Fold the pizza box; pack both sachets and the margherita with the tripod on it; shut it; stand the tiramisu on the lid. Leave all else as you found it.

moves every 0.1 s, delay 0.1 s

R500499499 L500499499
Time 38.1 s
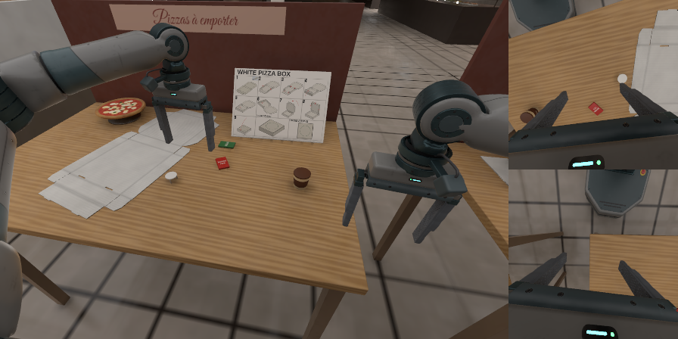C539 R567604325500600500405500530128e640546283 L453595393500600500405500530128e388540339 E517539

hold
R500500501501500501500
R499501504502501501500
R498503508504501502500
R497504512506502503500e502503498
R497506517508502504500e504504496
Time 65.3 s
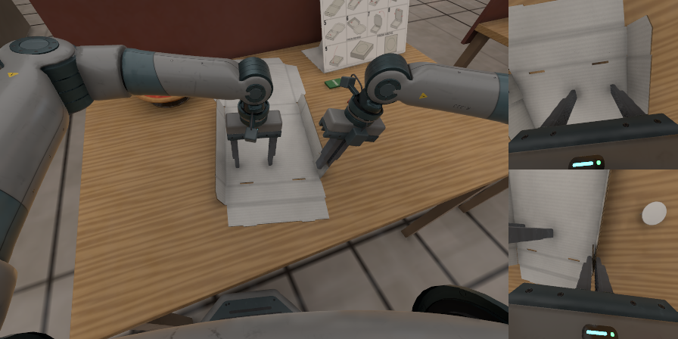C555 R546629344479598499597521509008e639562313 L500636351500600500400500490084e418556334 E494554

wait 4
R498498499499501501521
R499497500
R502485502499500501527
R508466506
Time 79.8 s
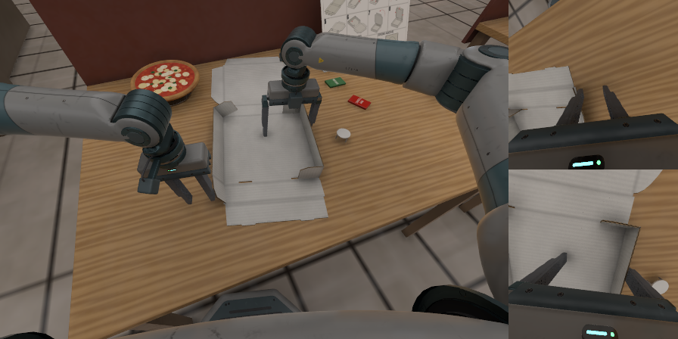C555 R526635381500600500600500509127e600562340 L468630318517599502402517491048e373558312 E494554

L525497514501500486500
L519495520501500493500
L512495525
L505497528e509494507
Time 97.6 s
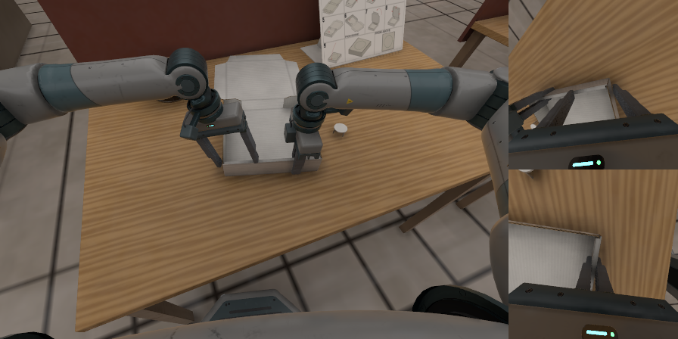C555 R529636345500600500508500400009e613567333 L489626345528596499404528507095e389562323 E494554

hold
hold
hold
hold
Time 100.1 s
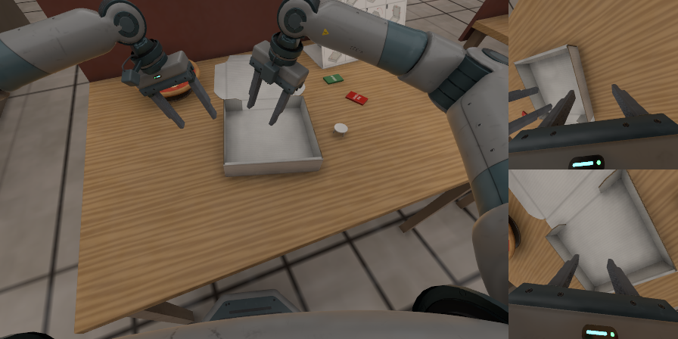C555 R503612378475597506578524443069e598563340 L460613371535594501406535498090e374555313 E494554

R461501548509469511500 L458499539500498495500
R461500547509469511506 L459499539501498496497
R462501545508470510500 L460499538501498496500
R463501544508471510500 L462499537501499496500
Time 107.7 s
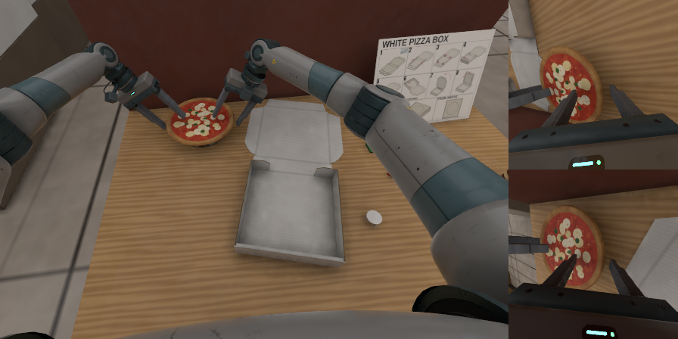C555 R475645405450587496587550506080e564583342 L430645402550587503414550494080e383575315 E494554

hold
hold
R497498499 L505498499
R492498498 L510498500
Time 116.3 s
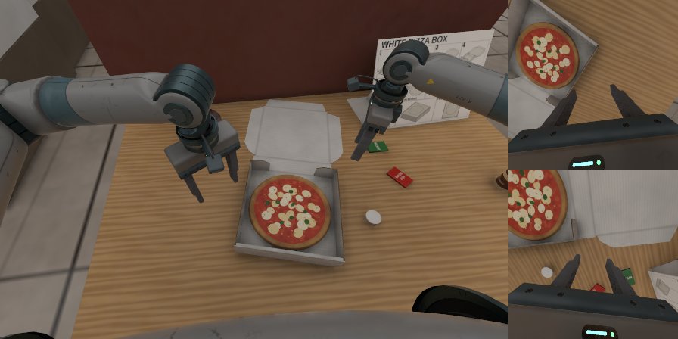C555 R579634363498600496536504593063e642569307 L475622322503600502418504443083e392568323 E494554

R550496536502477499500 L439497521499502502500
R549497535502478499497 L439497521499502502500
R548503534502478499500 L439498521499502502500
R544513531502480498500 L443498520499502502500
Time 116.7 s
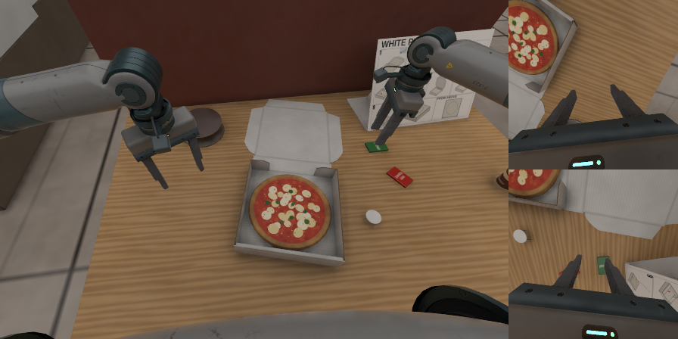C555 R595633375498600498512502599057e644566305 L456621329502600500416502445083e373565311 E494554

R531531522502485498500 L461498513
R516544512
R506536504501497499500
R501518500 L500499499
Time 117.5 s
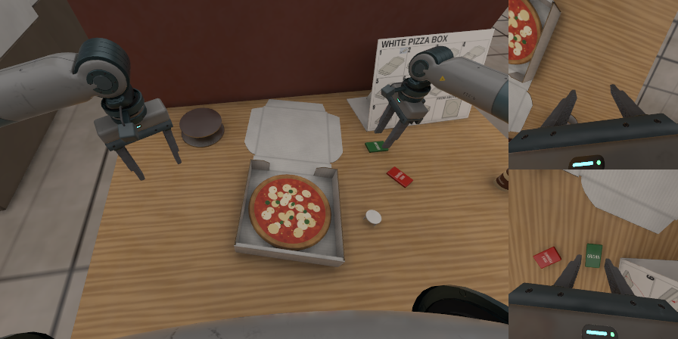C555 R608647385500600500492500600057e642571307 L441620334500600499415500447083e363563302 E494554

hold
R499512499500498500500
R499524499500496500500
R499528499500496500500
R499521499
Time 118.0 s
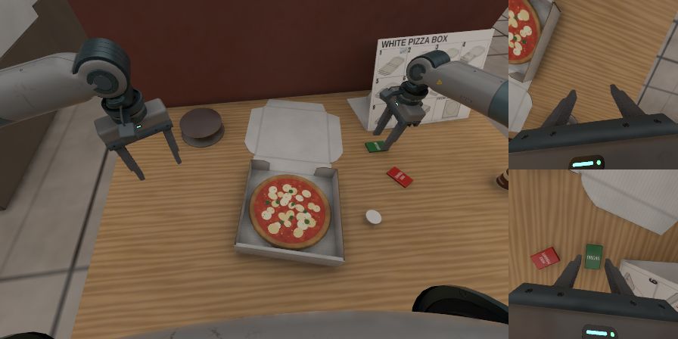C555 R608652385500600499490501599057e641572307 L441620334500600499415500447083e363563302 E494554

R500511498
R500503499501499500500
hold
R499499499
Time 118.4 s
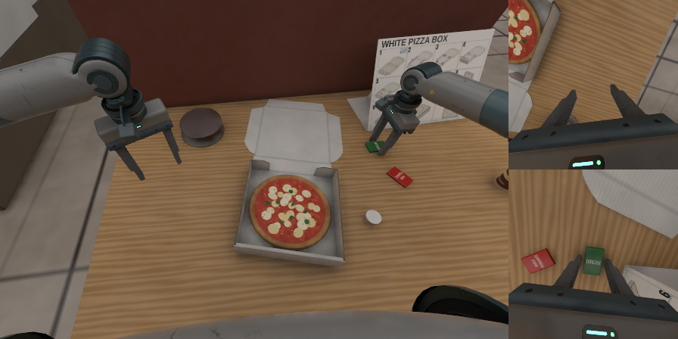C555 R608657384500600500488500599057e641575307 L441620334500600499415500447083e363563302 E494554

hold
R500499499500500500497
hold
R500498499500500500497
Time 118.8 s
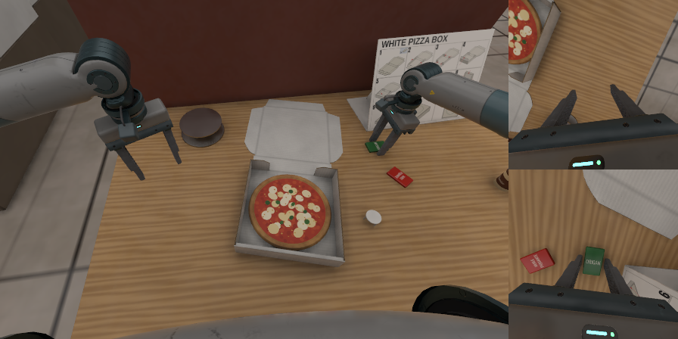C555 R608657385500600500487500599054e641575307 L441620334500600499415500447083e363563302 E494554

hold
R499498499500500500497
R499499499
R499499499500500500497
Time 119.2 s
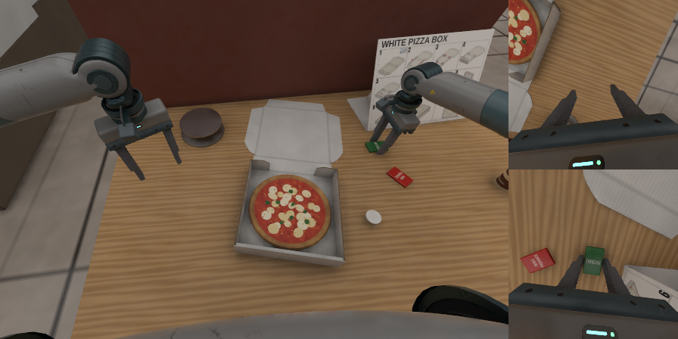C555 R608657385500600500487500599048e641575307 L441620334500600499415500447083e363563302 E494554

hold
R499499499500500500497
hold
R499498499500500500497
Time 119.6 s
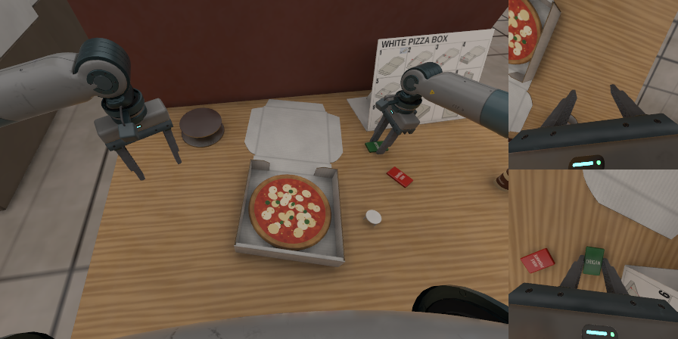C555 R608657385500600500487500599043e641575307 L441620334500600499415500447083e363563302 E494554

R500492499
R500483499
R500465499500500500497
R498450498
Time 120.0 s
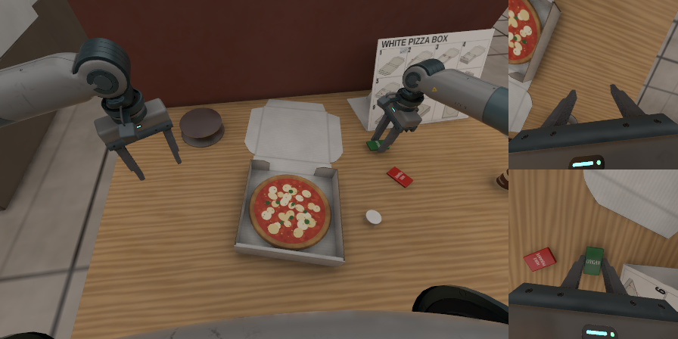C555 R608654385500600500487500599041e641574307 L441620334500600499415500447083e363563302 E494554

R491442495
R482446492
R467463485500500500497e499485505
R454480479e495493508
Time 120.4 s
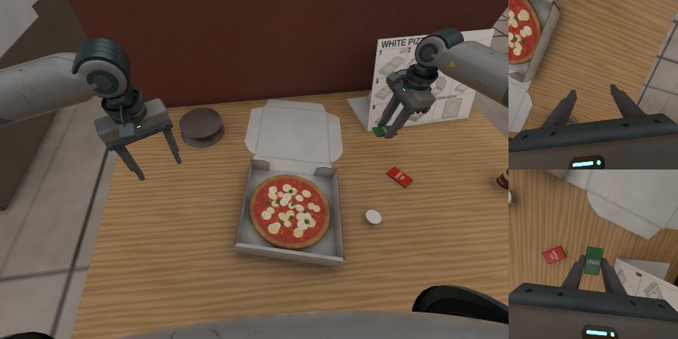C555 R604635383500600500487500599040e643567306 L441620334500600499415500447083e363563302 E494554

R446493475
R443497475
R443499474
R442499474
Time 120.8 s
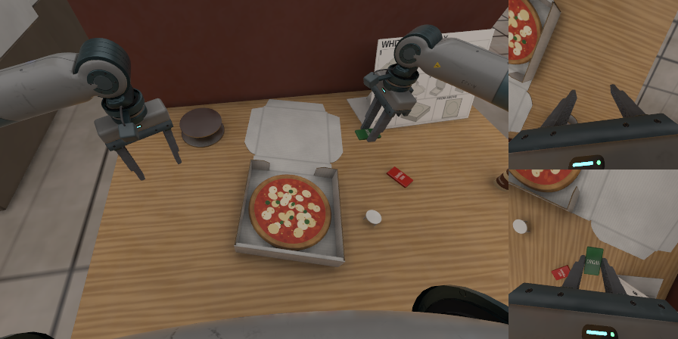C555 R585632375500600500487500599039e641566309 L441620334500600499415500447083e363563302 E494554

R442499474
R442499474
R443499474
R443499474
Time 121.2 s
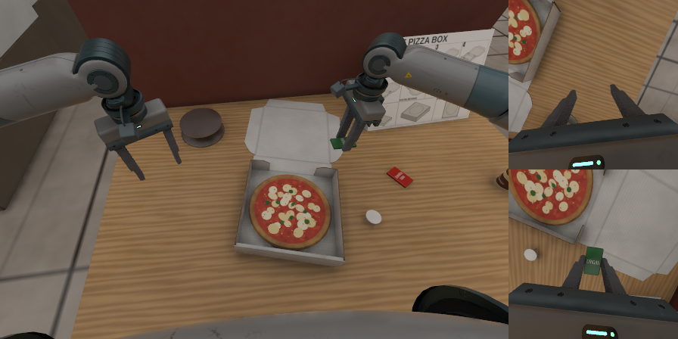C555 R564632365500600500487500599039e635569315 L441620334500600499415500447083e363563302 E494554

R444499475
R444499475
R443499475500500500500e462506527
R443499474
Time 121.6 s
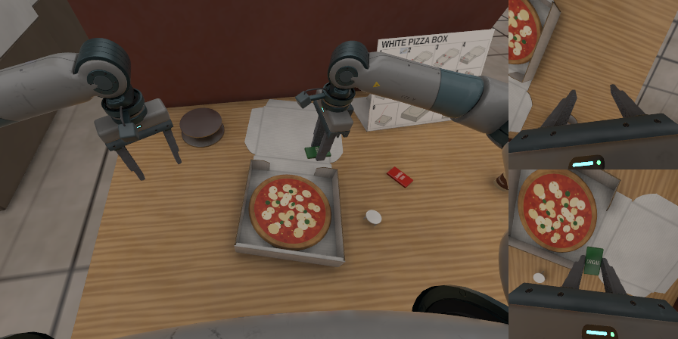C555 R544632356500600500487500599039e624572324 L441620334500600499415500447083e363563302 E494554

R443499474
R444500474
R445506475
R450514476
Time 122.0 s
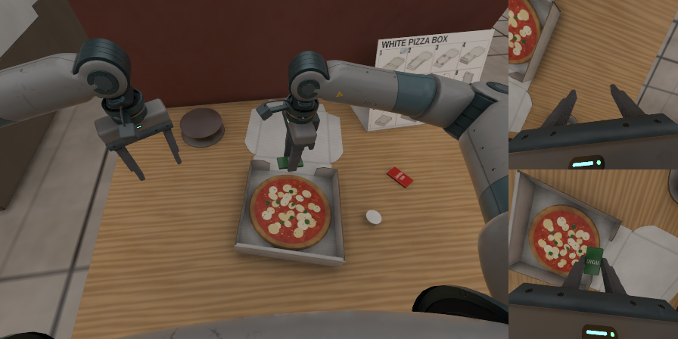C555 R523632347500600500487500599039e608575333 L441621334500600499415500447083e364563302 E494554

R464531483
R480542490
R494535496
R499517498
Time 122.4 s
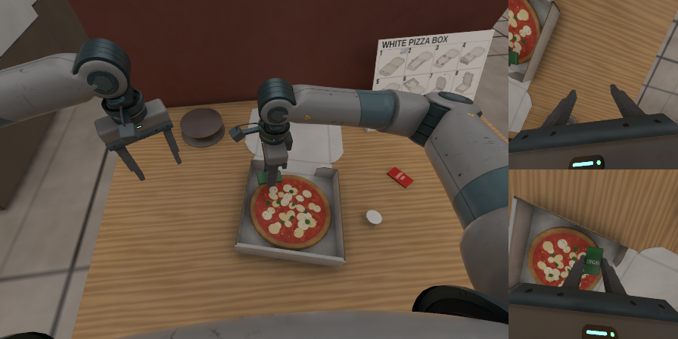C555 R511644342501600500487500599039e595582337 L441621334500600499415500447083e364563302 E494554

hold
hold
hold
hold
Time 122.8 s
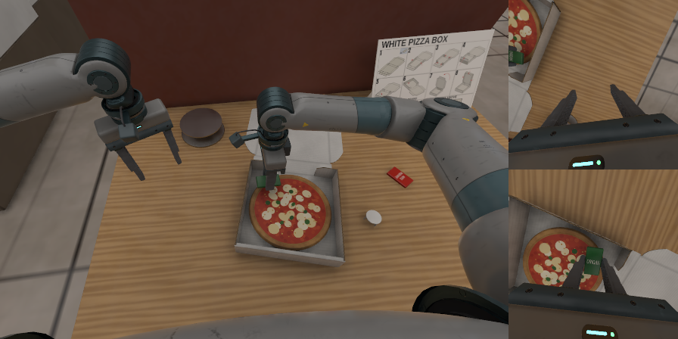C555 R511647342500600500487500599039e595585336 L441620334500600500415500447083e364563302 E494554

hold
R501499500
R502499500
hold
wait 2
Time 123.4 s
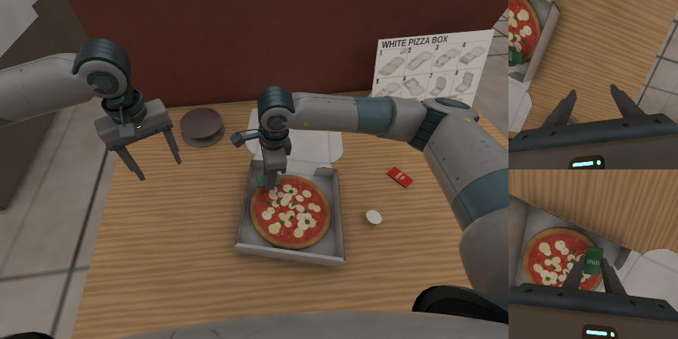C555 R511646342500600500487500599039e595585336 L441621334500600499415500447083e364563302 E494554

R500509499
R500518499
R501521499
R501515500
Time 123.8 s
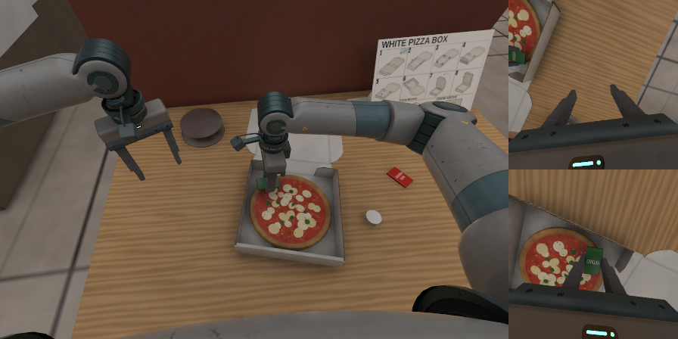C555 R511651342500600500487500599039e595587335 L441621334500600499415500447083e364563302 E494554

R501508499
R500503499500500500517
R500500499
hold
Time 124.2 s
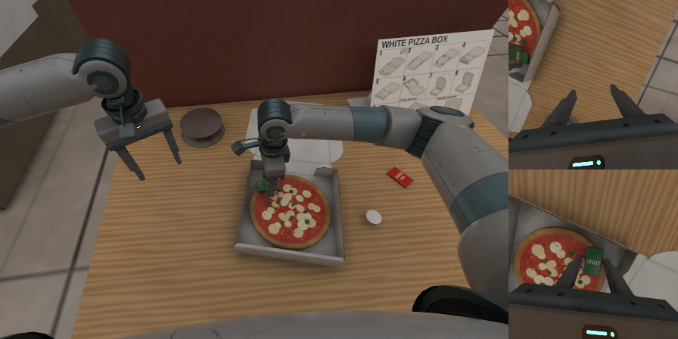C555 R511654342500600500487500599056e596589334 L441620334500600499415500447083e364563302 E494554

hold
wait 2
R501488499
R501476499
R502458500
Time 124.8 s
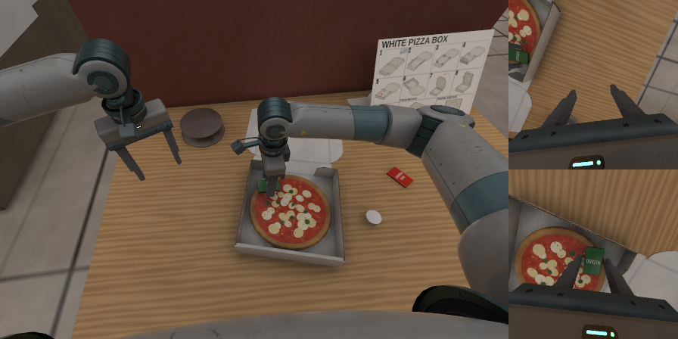C555 R511652342500600500487500599056e595589334 L441621334500600499415500447083e364563302 E494554

R506448499500502500500
R522451501500507500500
R541465503500512500500
R557482505500515500500 L501499499
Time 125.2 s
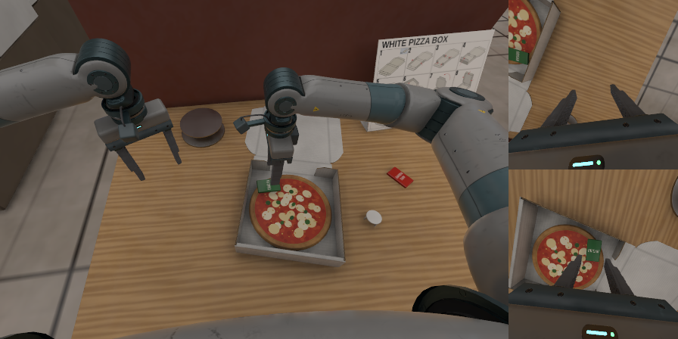C555 R516635342500600500492500600056e598580337 L441621334500600499415500447083e364563302 E494554

R563492505500517500500
R565498505499518500500
R565499505499518499500
R565500506500518499500e552488463
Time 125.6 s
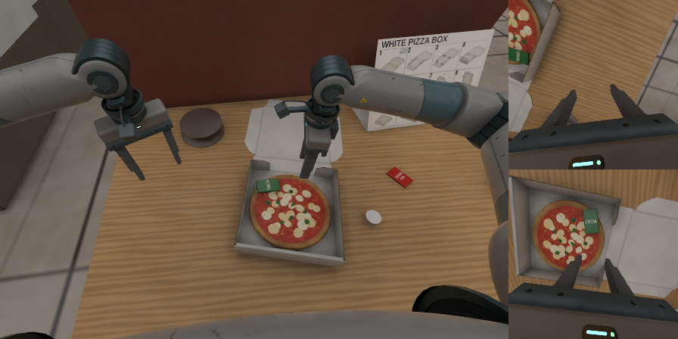C555 R538632345499600500514500599056e618576327 L441620334500600499415500447083e363563302 E494554

R565500506500518499500
R565499506500518500500
R565499506500518500500
R565499505500518500500
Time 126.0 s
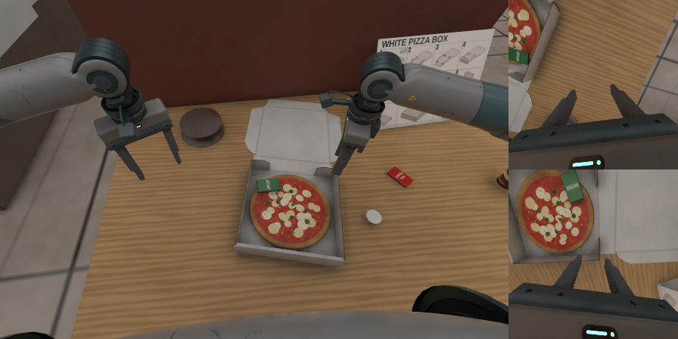C555 R562632347500600500536500593056e636571313 L441620334500600499415500447083e363563302 E494554

R564499505500519499500
R564499505500519499500
R564499506500518499500
R564499506501518499500
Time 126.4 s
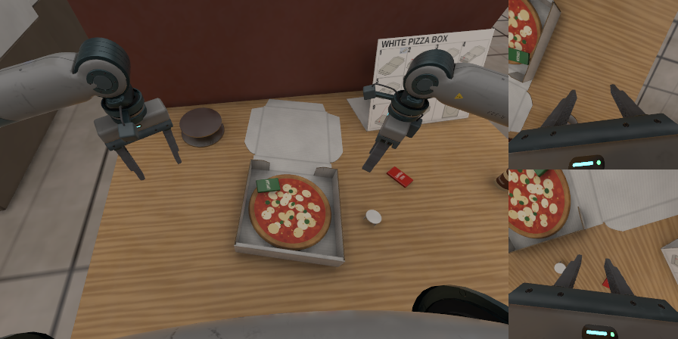C555 R585632350500600499557501582056e650567297 L441620334500600499415500447083e363563302 E494554

R564500506501518500500
R563506505500518500500
R558515505500516500500
R541533503500511499500e505500488
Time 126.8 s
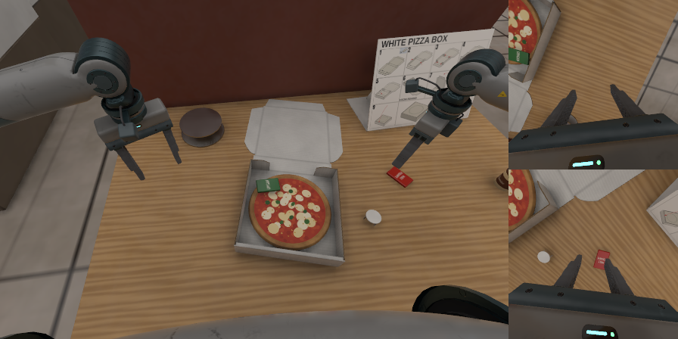C555 R609633352499600500574501567056e657563284 L441620334500600500415500447083e363563302 E494554

R522545502501506499500
R507536500
R501518499
hold
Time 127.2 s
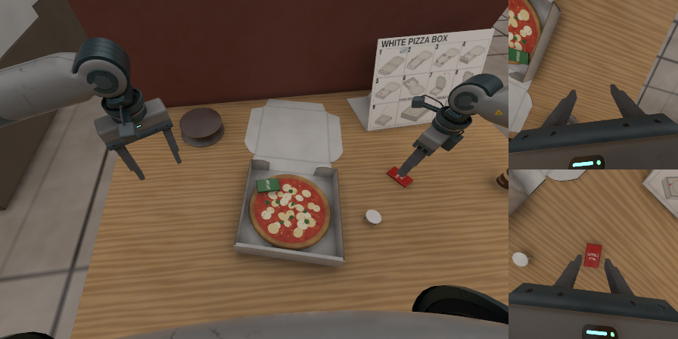C555 R617647353499600500579501561056e658563280 L441620334500600499415500447083e363563302 E494554

hold
hold
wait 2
R498498500
R497498500
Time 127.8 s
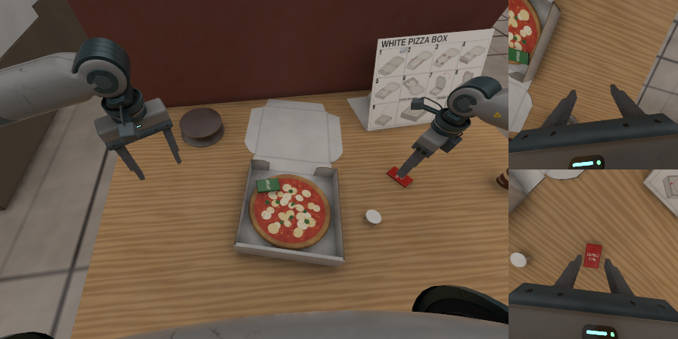C555 R617647353500600500579500561056e659564280 L441620334500600499415500447083e363563302 E494554

hold
hold
hold
R499512498500501500500
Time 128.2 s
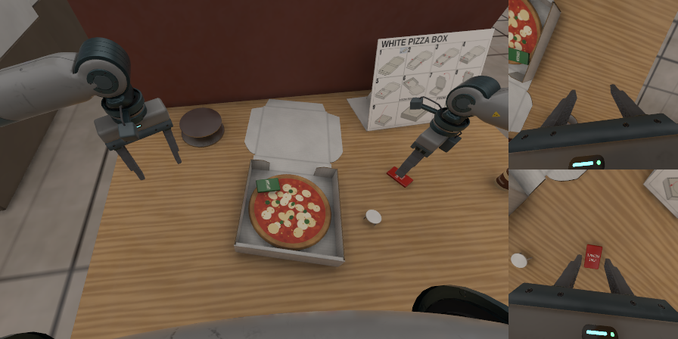C555 R617647354500600500579500561056e658564280 L441620334500600499415500447083e363563302 E494554

R499524497
R499528497
R500521498500501500500
R499511499
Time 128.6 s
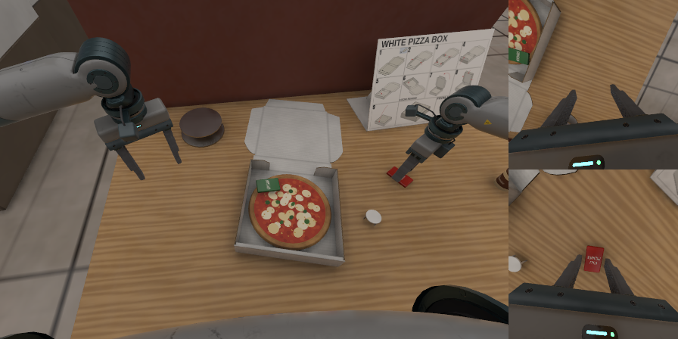C555 R617654353500600500580500561056e658566281 L441620334500600499415500447083e363563302 E494554

hold
hold
hold
R499499499500500499497
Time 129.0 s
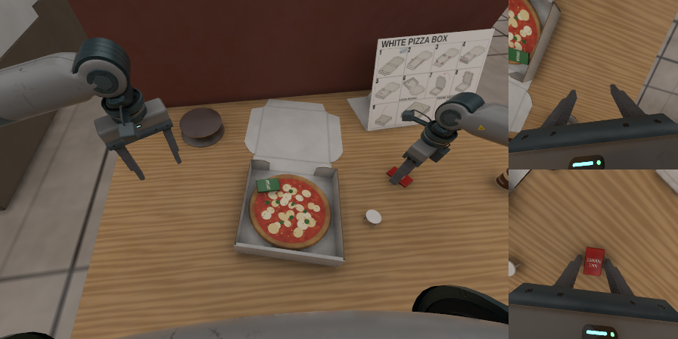C555 R617657353500600500580500560056e658567281 L441620334500600499415500447083e363563302 E494554

hold
hold
R500498499500500500497
hold
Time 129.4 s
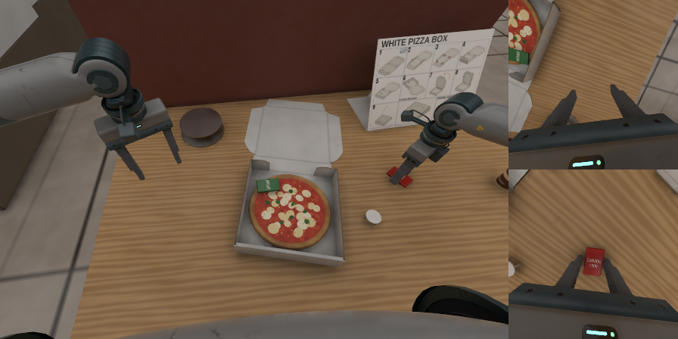C555 R617657353500600500580500560050e657567282 L441620334500600499415500447083e363563302 E494554

R500498499500500500497
R499499499
R499499499500500500497
hold
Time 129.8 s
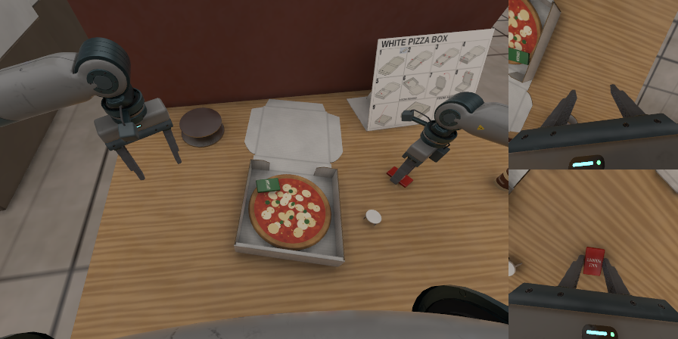C555 R617657353500600500580500560044e657567281 L441620334500600499415500447083e363563302 E494554

R499499499500500500497
hold
hold
R499499499501500500497
hold
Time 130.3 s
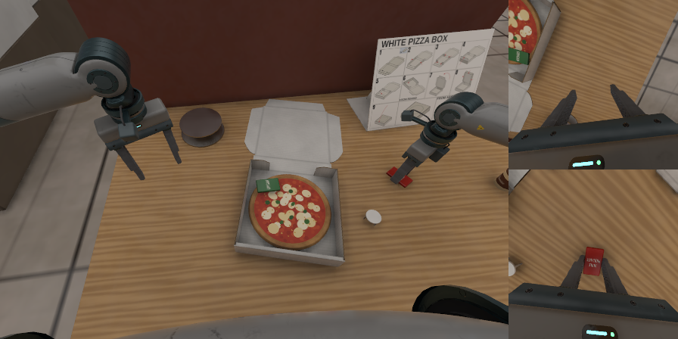C555 R617657353500600499580500560042e657567282 L441620334500600499415500447083e363563302 E494554

R500498499
R500492499500500500497
R500483499
R499465499
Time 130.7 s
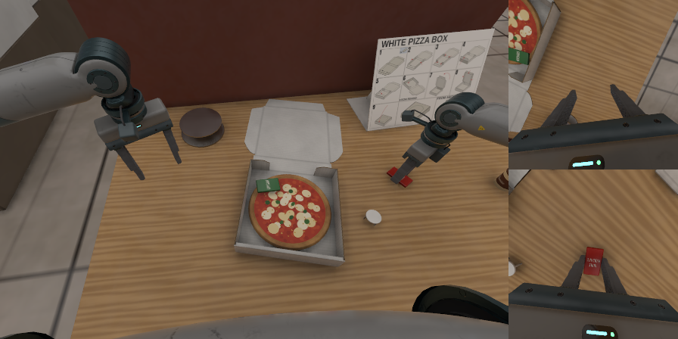C555 R617657353500600500580500560040e658567281 L441620334500600499415500447083e363563302 E494554

R498450499
R490442497
R480446495
R463463491
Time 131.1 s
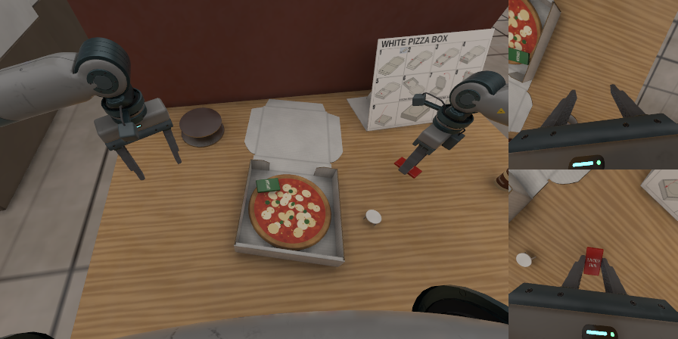C555 R616641353500600501580500560039e659563279 L441620334500600499415500447083e363563302 E494554

R450481489
R441494486e487508527
R439498486e483510532
R439499485e481510534
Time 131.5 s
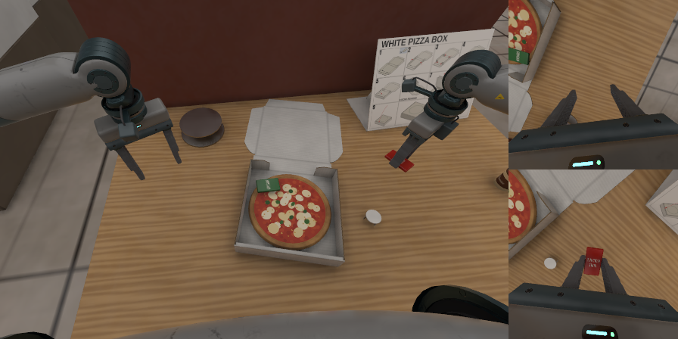C555 R603632350500600501580500560039e656563285 L441620335500600499415500447083e363563302 E494554

R438499486
R438499486
R438499486
R438499485
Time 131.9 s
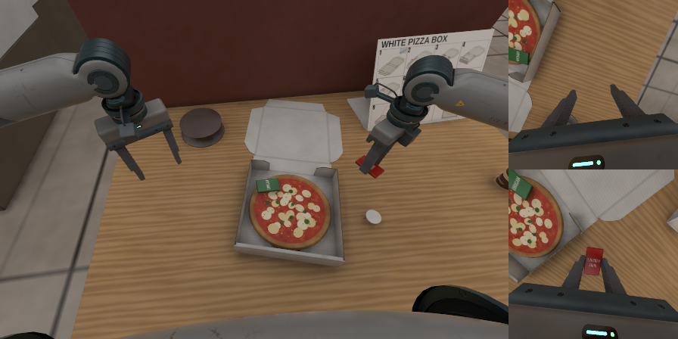C555 R578632344500600500580499560039e649567298 L441620334500600499415500447083e363563302 E494554

R439500485
R440505486
R445513487
R460530490e468523522
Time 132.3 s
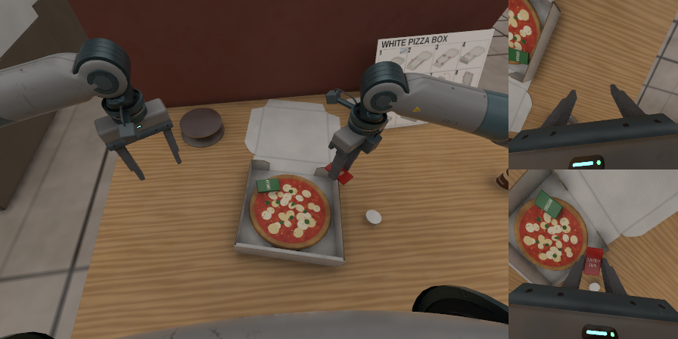C555 R555633339500600500580500560039e635574313 L441620334500600499415500447083e363563302 E494554

R478543494
R492536497
hold
R500503499
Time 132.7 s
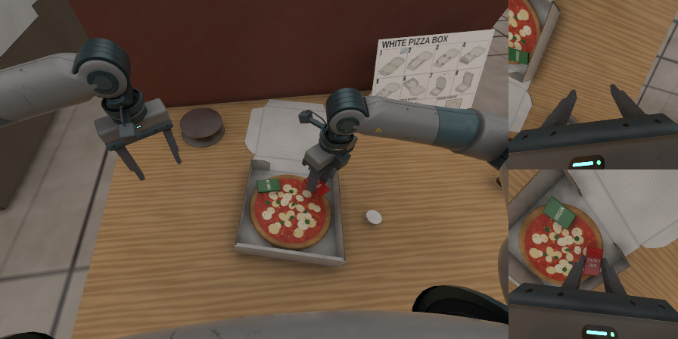C555 R545645337501600500580500560039e627582318 L441620334500600499415500447083e364563302 E494554

hold
hold
hold
hold
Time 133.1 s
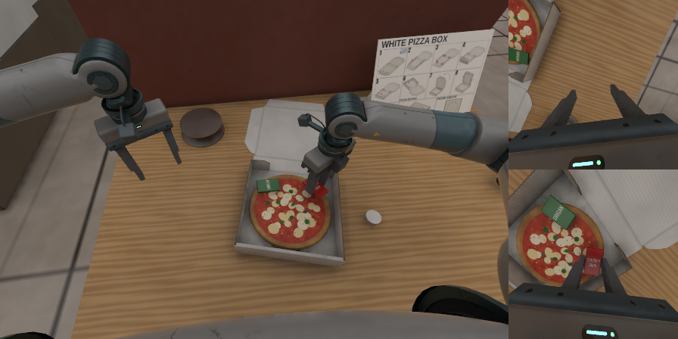C555 R545646337500600500580500560039e627583318 L441620334500600499415500447083e363563302 E494554

R501499499
hold
R501499499
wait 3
R500509499
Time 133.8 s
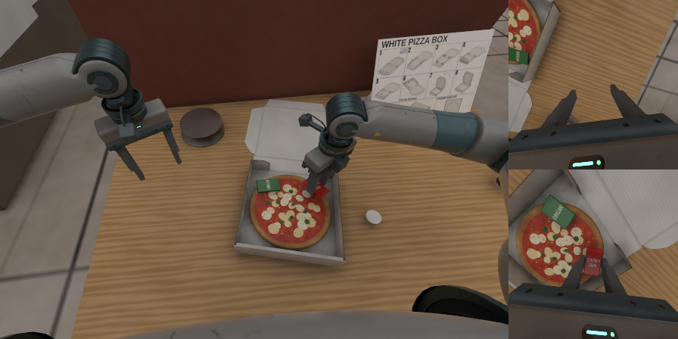C555 R545646337500600500580500560039e628583317 L441620334500600499415500447083e363563302 E494554

R500518499
R500521499
R500515499
R500508499
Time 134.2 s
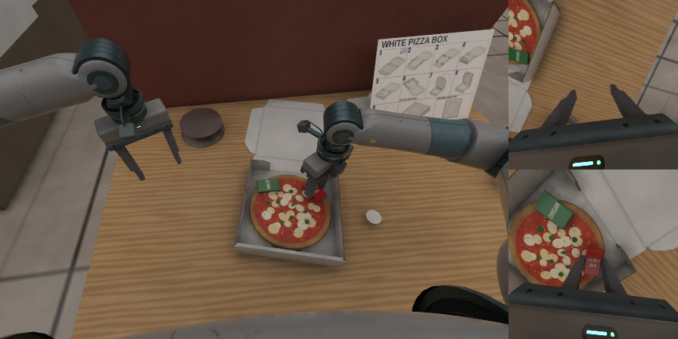C555 R545652337500600500580500560039e627585316 L441620334500600499415500447083e363563302 E494554

R500503499500500500517
hold
hold
hold
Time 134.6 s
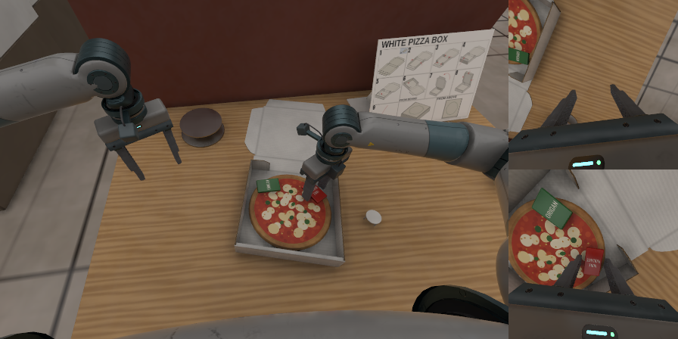C555 R545654337500600500580500560056e627587316 L441620334500600499415500447083e363563302 E494554

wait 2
R500488499
R500476499
R501459499
R504450497
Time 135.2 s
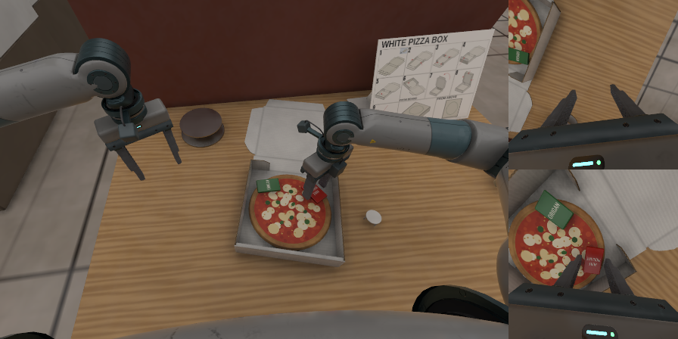C555 R545650337500600500580500560056e627585316 L441620334500600499415500447083e363563302 E494554

R517452491
R532464483
R545480476e541477466
R551491472
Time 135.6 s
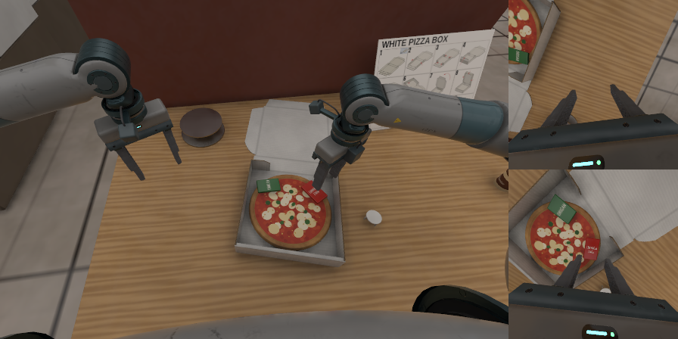C555 R551634334500600500580500560056e633576315 L441621334500600499415500447083e364563302 E494554

R554498470
R554500471
R552506472
R548514474
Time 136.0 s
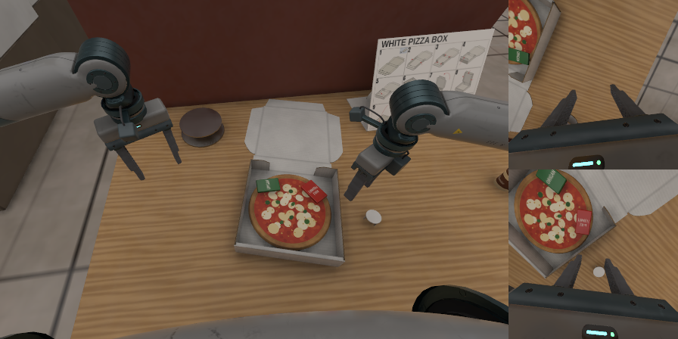C555 R569632324500600500580500560056e650569296 L441620334500600499415500447083e363563302 E494554

R535531480
R519543488
R507535495
hold
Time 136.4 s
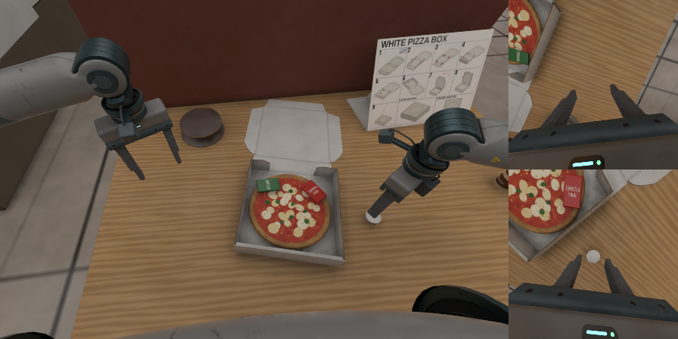C555 R583642318500600500580500560056e659565280 L441620335500600500415500447083e363563303 E494554

hold
hold
hold
hold
